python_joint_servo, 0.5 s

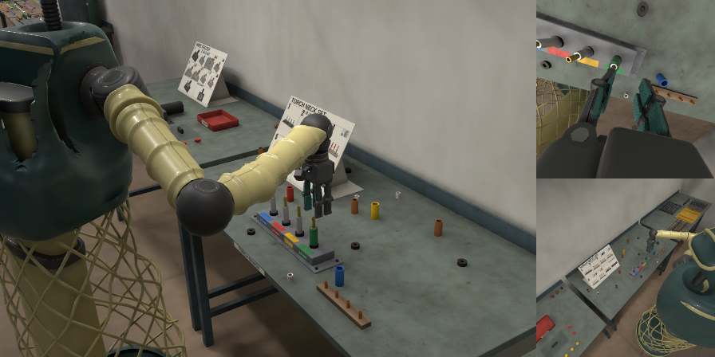R joints 114 120 62 127 76 91 -147, 346 -644 185, 0 0 -100, -40 -92 0, 42. Torso joints 826. Base. Camera -857 -1430 957, 71 56 -43, 60 -80 -5
arm.servo_j([1.982, 2.092, 1.082, 2.211, 1.334, 1.586, -2.567])
arm.gripper.move(0.042)
torso.move(0.826)
base.move(0.000, 0.000, 0.000)

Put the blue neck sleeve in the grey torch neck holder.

arm.servo_j([1.945, 2.197, 1.135, 2.079, 1.317, 1.564, -2.794])
arm.gripper.move(0.044)
